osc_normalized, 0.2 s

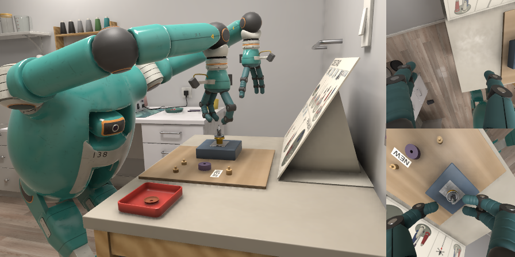R 477 104 101, 0 1 -100, -90 45 0, 40, tips 0 -30 130, 12 27 131, -12 28 131. L 444 393 161, 0 0 -100, 0 -100 0, 126, tips 0 75 145, 12 -74 147, -12 -74 147. Camera 918 -644 266, -57 80 -20, 82 57 -4

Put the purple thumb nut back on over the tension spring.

[0.045, -0.176, 0.016, 0.000, -0.001, -0.180, 0.31, 0.000, 0.000, 0.000, 0.000, 0.000, 0.000, 0.000, 0.000, 0.000, 0.000, 0.000, 0.000, 0.000, 0.000, 0.000, -1.00, 0.000, 0.000, 0.000, 0.000, 0.000, 0.000, 0.000, 0.000, 0.000]
